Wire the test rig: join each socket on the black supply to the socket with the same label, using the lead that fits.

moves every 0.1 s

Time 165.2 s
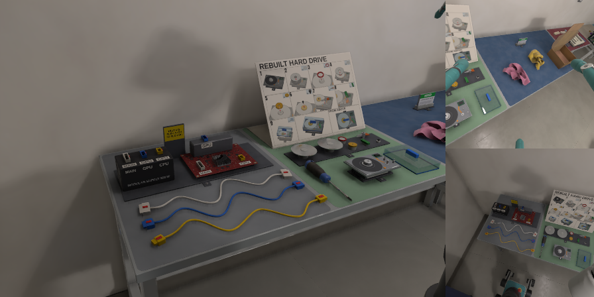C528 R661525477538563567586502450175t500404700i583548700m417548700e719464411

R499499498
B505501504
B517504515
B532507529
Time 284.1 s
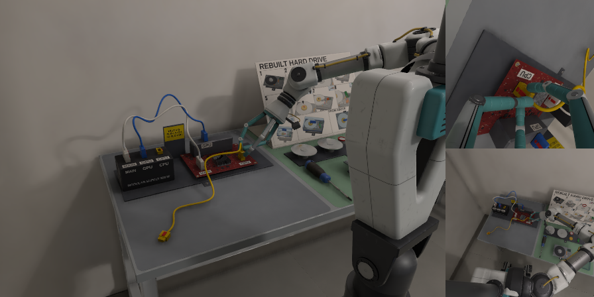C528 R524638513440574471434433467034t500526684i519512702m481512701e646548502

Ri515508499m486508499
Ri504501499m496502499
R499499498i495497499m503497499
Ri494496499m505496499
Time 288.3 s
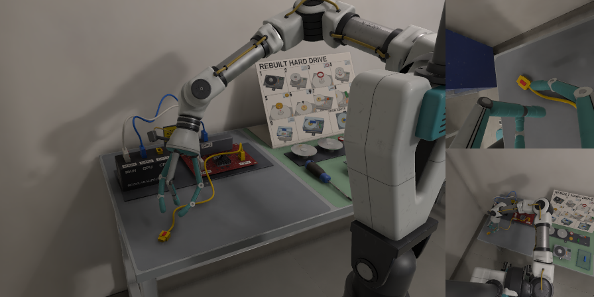C528 R470632426480582446529557577047t500537676i523513700m477514700e561526486

hold
hold
hold
Rt500510491i498499500m502499500
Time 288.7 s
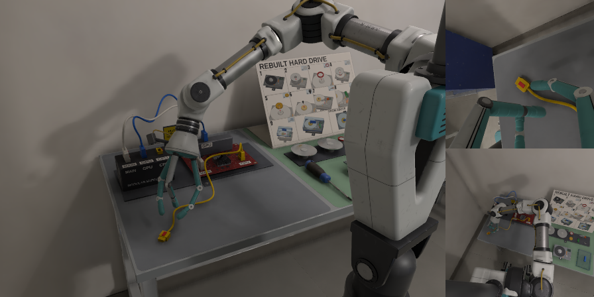C528 R470633426480582446529558577048t500537675i523513700m477514700e561527486

hold
Rt500510491
Rt500506492
Rt500504493
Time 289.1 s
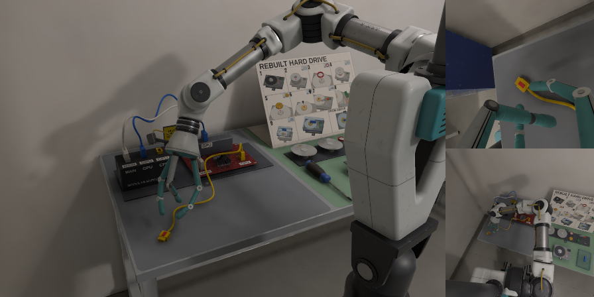C528 R470633426480582446529557577054t500550661i521512700m478513700e561527486

Rt500503495
Rt500502494
Rt500502495
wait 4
R500500499
hold
hold
R497511491
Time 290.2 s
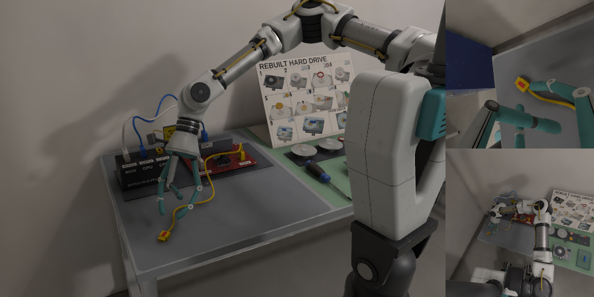C528 R470633426480582446529557577056t500553654i521512700m478513700e561527486

R494522484500501500500
R493528479
R493525482
R496516487
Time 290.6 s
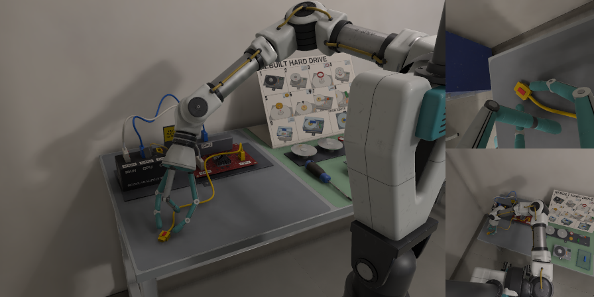C528 R468641420480582446529558576056t500553654i521512700m478513700e556532483

R498508493501500500500
hold
hold
R500499499
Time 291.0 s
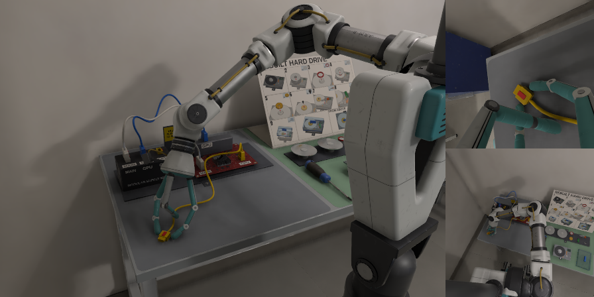C528 R468644419480582447529557577056t500553654i521512700m478512700e555532482

hold
Ri493496500m507496500
hold
Ri493496500m507496500
Ri494497499m507496499
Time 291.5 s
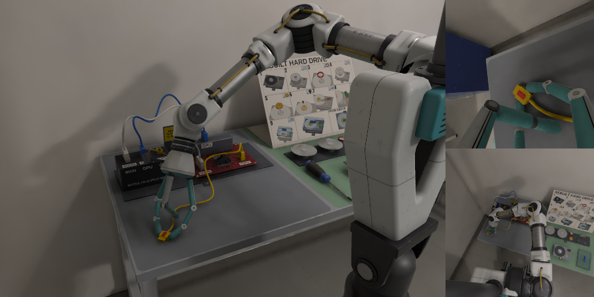C528 R468644419480582447529557577047t500553654i516509700m484509700e555532482

Ri491496499m509496499
Ri490497498m511496498
Ri488498497m513497497
Ri485498496m514498496
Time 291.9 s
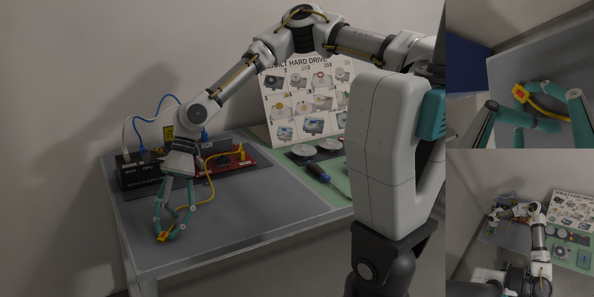C528 R468643419480582447529557577045t500553654i515507701m485506701e555532482

Ri484500496m515500496
Ri484501496m515501496
hold
hold
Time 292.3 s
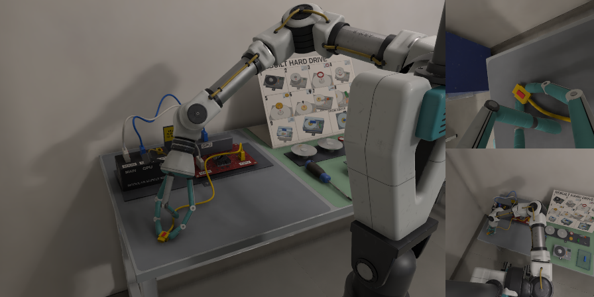C528 R468643419480582447529557577045t500553654i515508701m485508701e555532482

hold
R503485503
R506471508
R508464513501496504500e519480512
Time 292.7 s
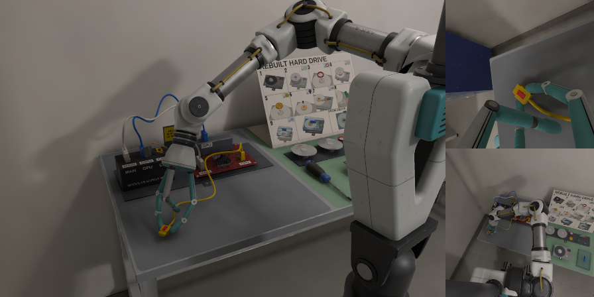C528 R469638421479582447529557577046t500553654i515509701m485509701e557530483

R508468515503492509500
R507473517504487514500
R506475520506484517500
R507477522508480521500
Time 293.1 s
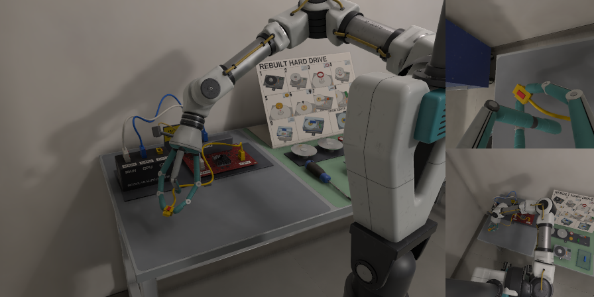C528 R471628428474581448507556583046t500553654i515509701m485509701e565524488

R507479524509478523500
R506482524511476525500
R505484525512476526500e534506520
R504485525514476526500e534508518
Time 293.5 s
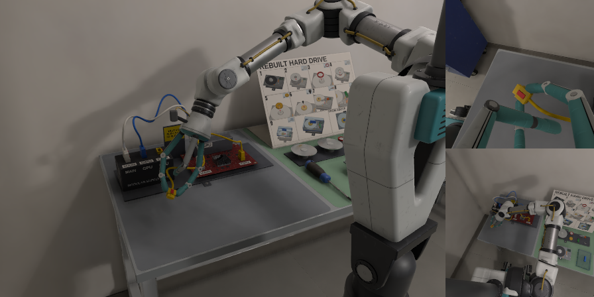C528 R472623435466579449473543586046t500553654i515509701m485509701e577525495

R503486525515476526500e532509516
R503488524516476526500
R503491523516477526500
R502490524517477526500
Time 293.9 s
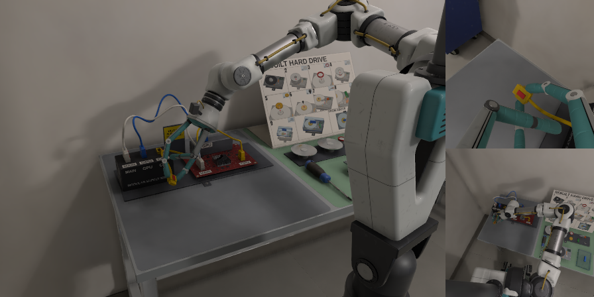C528 R473618446454575453437510577046t500553654i515509701m485509701e588529500

R502491524518477525500
R501491524519478525500e526515509
R500493525520478524500e526514508
R499493525521479524500e525516507
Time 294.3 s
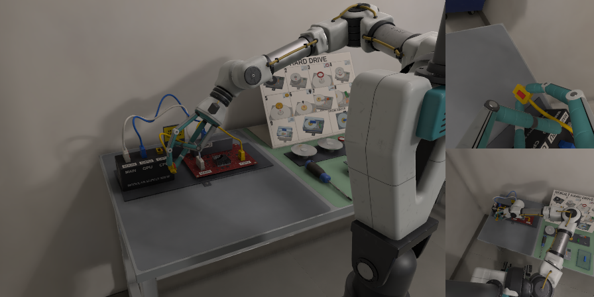C528 R473615455445571456422473556046t500553654i515509701m485509701e597533504

R499494525522479524500e523518506
R498495526523480524500e524520506
R497495527524480524500e522519505
R496496528525481523500
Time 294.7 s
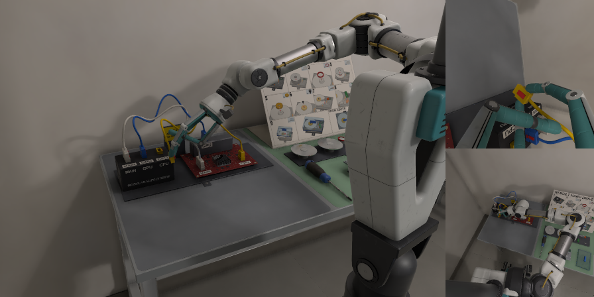C528 R471613465435565460424440525046t500553654i515509701m485509701e605539506

R494495529525482522500
R493497529524484520500
R491498528522485518500
R490500527520488515500
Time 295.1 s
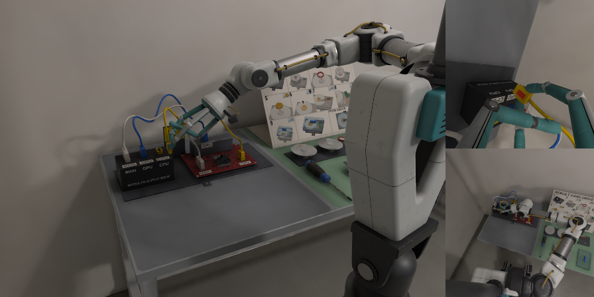C528 R468612476428560464439421491046t500553654i515509701m485509701e609546506

R489500527517490513500
R484501529512493509500e493516498
R480503532e485517497
R476505531503499502500e478516496
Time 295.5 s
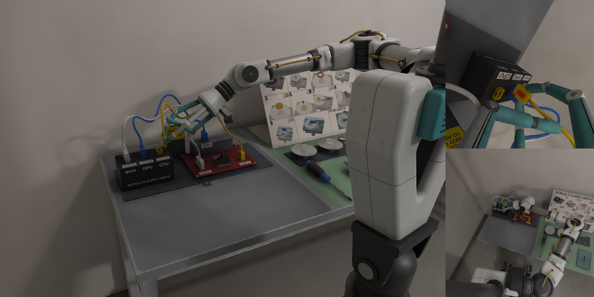C528 R463613487425557466448418476046t500553654i515509701m485509701e608551506

R477506526e477516495
R484503516
R492500507
hold
